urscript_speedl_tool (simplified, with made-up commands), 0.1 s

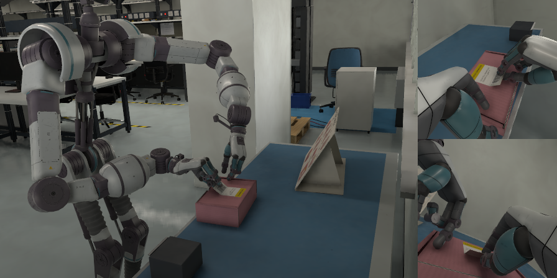R -7 614 1356, 65 70 -28, 56 -70 -45, 0, tips 22 49 153, 25 65 155, 9 56 78. L 39 618 1468, -38 92 2, -33 -16 93, 21, tips 21 -28 153, 23 -85 154, 9 -54 93. Base. Camera 714, -2 30 95, 100 6 0

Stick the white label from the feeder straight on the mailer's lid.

right: speedl(in_tool([-0.001, 0.011, 0.001, 0.06, -0.01, 0.00]), a=5)
right: rq_move(254)
right: set_thumb([-0.011, -0.024, 0.007])
right: set_index([-0.007, 0.028, 0.015])
right: set_middle([0.000, 0.000, 0.000])
left: speedl(in_tool([-0.008, -0.002, 0.015, 0.00, 0.00, 0.00]), a=5)
left: rq_move(205)
left: set_thumb([0.000, 0.000, 0.000])
left: set_index([0.000, 0.000, 0.000])
left: set_middle([0.000, 0.000, 0.000])
set_base([0.000, 0.000, 0.00])
